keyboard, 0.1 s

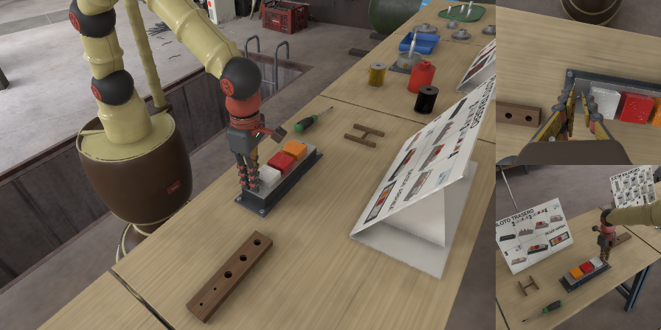R -36 557 588, 1 100 0, 45 0 89, 13. Base. Camera 628, -5 65 76, 100 8 0

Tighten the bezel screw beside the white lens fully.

> a2 r14 w1 q4 j1 z40
